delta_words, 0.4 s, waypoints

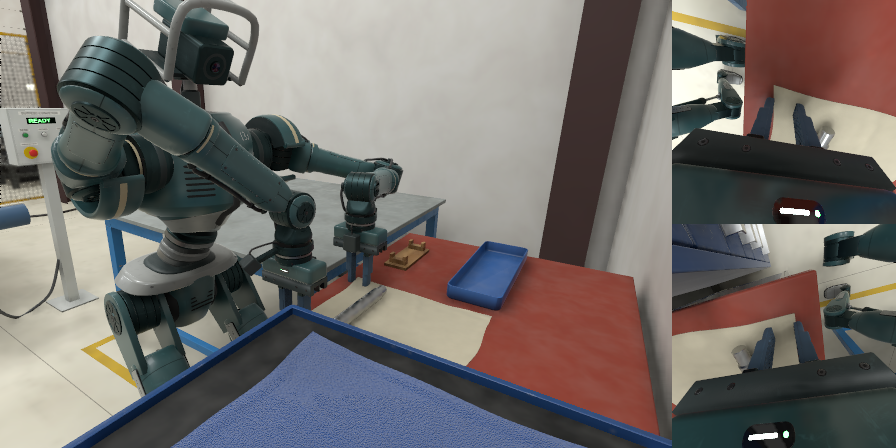R -68 374 625, 1 100 0, -82 1 58, 28. L 58 375 810, 1 100 0, 82 -1 -57, 28. Base. Camera 1248, 0 29 96, 100 -2 0

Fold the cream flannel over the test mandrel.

R right 4 down 1 near 3 tipaway 0 close 9 L right 4 down 1 near 4 tipaway 0 close 8 B500500500
